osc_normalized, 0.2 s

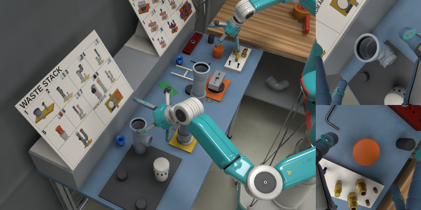R 456 -431 115, 32 -15 -93, -44 -90 0, 108, tips 0 -60 123, 94 0 111, 0 61 123, -94 0 111. L 674 220 224, 64 -29 -71, -40 -92 1, 108, tips 0 61 123, 92 0 112, 0 -61 123, -96 0 108. Base. Camera 492 937 1149, 14 -64 -75, -98 -21 0

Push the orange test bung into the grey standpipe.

[-0.001, -0.001, -0.002, -0.004, 0.003, -0.005, -0.71, 0.000, 0.000, 0.000, 0.000, 0.000, 0.000, 0.000, 0.000, 0.000, 0.000, 0.000, 0.000, 0.063, -0.004, -0.056, 0.001, -0.002, 0.079, -0.73, 0.000, 0.000, 0.000, 0.000, 0.000, 0.000, 0.000, 0.000, 0.000, 0.000, 0.000, 0.000, 0.000, 0.000, 0.000]
